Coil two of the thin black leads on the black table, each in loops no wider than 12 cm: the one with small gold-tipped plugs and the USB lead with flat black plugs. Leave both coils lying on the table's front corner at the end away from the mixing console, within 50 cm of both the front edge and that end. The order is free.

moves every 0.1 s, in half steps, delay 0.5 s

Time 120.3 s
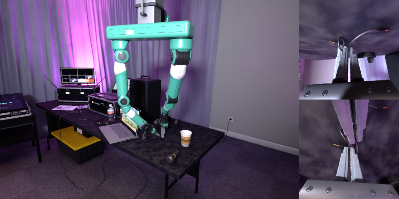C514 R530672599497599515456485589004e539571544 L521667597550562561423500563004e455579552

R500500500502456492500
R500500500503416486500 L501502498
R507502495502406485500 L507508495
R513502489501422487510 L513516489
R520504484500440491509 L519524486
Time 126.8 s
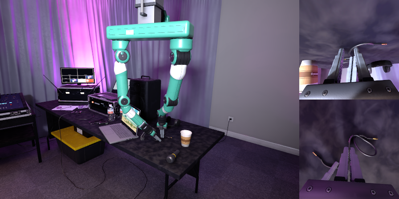C514 R530673599507596527595501470004e538574538 L522674588555572543438500579026e456579552

L498502499499500502474
hold
hold
L500502500500500500500
hold
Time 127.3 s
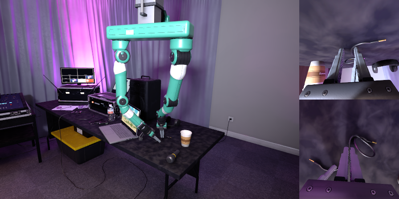C514 R530673599509595530598496482004e537575536 L522674585558572539444500583026e453579551

hold
hold
hold
R500498500492510510500 L498492499500496500500
R500496500485520519500 L496486495500492500500
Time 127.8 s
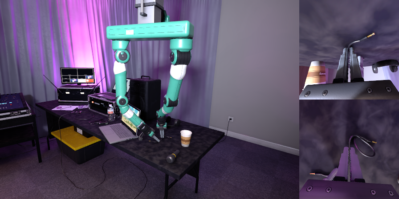C514 R530673599509595530598496481004e537575536 L521674584558572539444500583004e452579551

R502496501479528525500 L495478497501488498500
R502496501477532526500 L494478499500486500500
R501498503483544523500 L493484501500484500500
R501498503490554517500 L492492502500480500500
R499500502497562514500 L491498504501478498500
R500500500499570511500 L491498504501476498500
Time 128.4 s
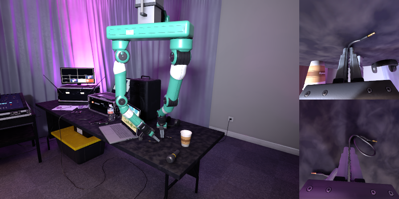C514 R530672599506596526597500477004e538574537 L521673584557572540443500582004e451579551

R501500503499588513500 L490496510501474498500
R502500501497610517500 L490492515501474498500
R502500501497626519500 L489490519504482497500
R500500500496632520500 L491486520504490497500
R500500500496634520500 L494484524504496497500
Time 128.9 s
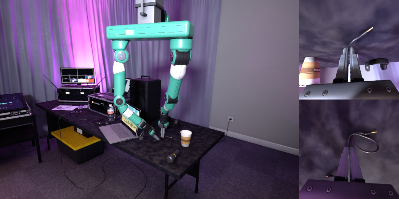C514 R530672599497599515584510447004e539571544 L520670585552571547433500574004e449579551

R500500500497634521500 L497484526
R500500500498634520500 L501488523504500497500
R500500500496634520500 L504494523
R500500500496636520500 L505498519504500497500
R500500500496636520500 L509500517
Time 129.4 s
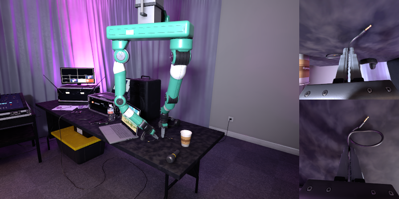C514 R530672599497599515522515404004e539571544 L518669588546570555423500564004e450579551

R500500500497636521500 L513500514504500497500
R500500500497634521500 L514500512502500497500
R500500500497634521500 L514500512504500497500
R500500500497636521500 L514500512504500497500
R500500500497636521500 L516502513
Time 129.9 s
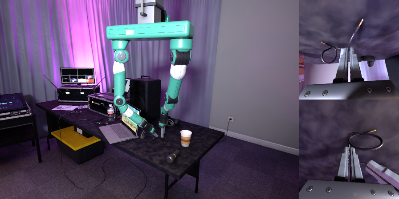C514 R530672599497599515432509427004e539571544 L518667592547568557423500563004e449579551

R500500500496628520500 L516502513502500497500
R500500500498592515500 L510502510501500498500
hold
R499500502501520503500
R500500500
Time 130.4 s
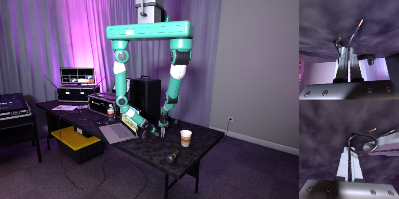C514 R530672599498599515401495515004e539571544 L520667595548566559423500563004e453579551

hold
hold
hold
hold
hold
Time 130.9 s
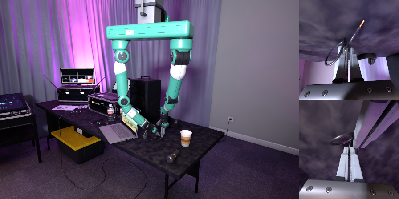C514 R530672599498599516428487568004e539571544 L523667597549564559423500563004e456579552

R500500500501456494500 L497500498
R500500500501412487500 L495498497
R500500500502378480500 L490498497
R500500500503368479500 L489498496
R500500500503364479500 L487500495
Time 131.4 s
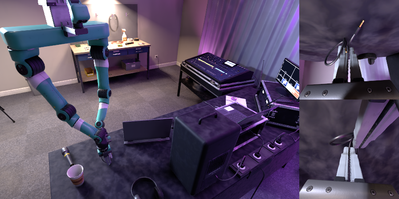C531 R436748443515599496590487541004e381647455 L437742451537564433588500548004e420655530

R500500500479362505500 L500502516
R500500500479366505500 L500508516
R500500500481376504500 L500510514
R500500500488412502500
L500506504
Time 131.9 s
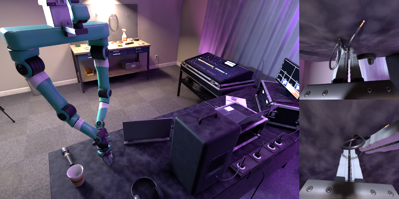C531 R436748443515599496553495584004e381647455 L437742452537565433588500548004e420655532

L500502500
R500500500498494500500
hold
hold
hold
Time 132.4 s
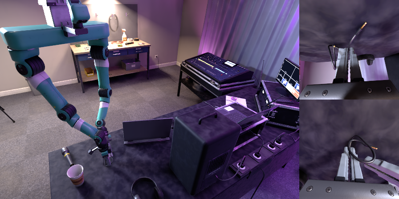C531 R436748443515599497464508593004e381647455 L437744455537564433588500548004e420655533

hold
hold
R502488500500500496500 L500490498
R500478502499500492500 L500480498
R498466502497500479500 L500470500
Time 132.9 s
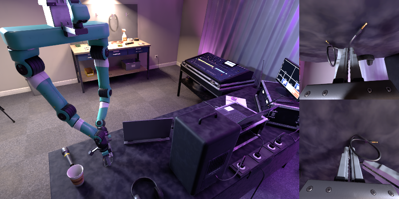C531 R436748443515599496460510591004e381647455 L437744455537564433588500548004e420655533

R498462502494500471500 L500468500
R498470502495500475500 L500474500
R500482500496500485500
hold
hold
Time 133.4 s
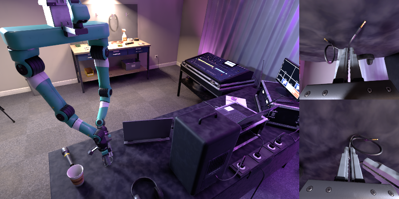C531 R436745443520598496460512591004e375650456 L437741455537565433588500548004e421655536

hold
hold
hold
hold
L500500498
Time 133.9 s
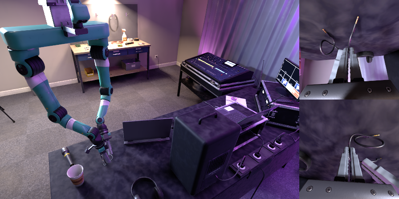C531 R436741443530595493462519591004e365653458 L437738455537565433588500548004e421655539

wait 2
R504510502500494500500 L504510502
R509518505498488502500 L509520505504500502500
R515524510496484501500 L515528510
R523524513494480501500 L521528513506500503500
R526524515492476503500 L524530517506500503500
R528524516492474503500 L528528520506500503500
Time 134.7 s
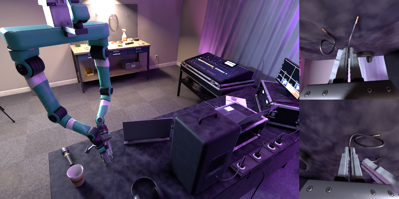C531 R436741443530595493462519591004e365653458 L437738455537564433588500548004e421655539

R528520516492476501500 L528524520506500503500
R524514515494480501500 L524520517506500503500
R517508510496486501500 L515512512
hold
hold
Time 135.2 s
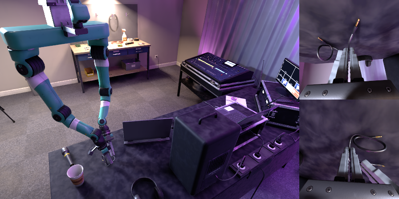C531 R440746445530595493449522583004e374650458 L441744458536567435588500548004e420655536

hold
hold
R500500500500500500511
hold
hold
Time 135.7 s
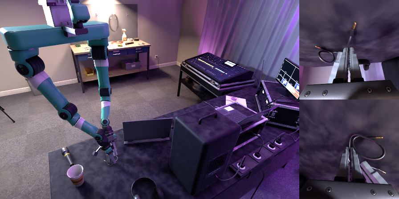C531 R444748447530595493441524577004e382647457 L444747461535569437588500548004e420655536

hold
R500498500
R498490498
R492480497500498498500
R487472494496488498500
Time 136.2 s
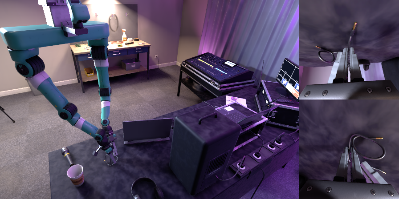C531 R444748447530595493441524577012e382647457 L444747461535569437588500548004e420655536

R483468492491478495503
R481468490487470494500
R481470490487466492503
R481474490485466494500
R483478490485466494503
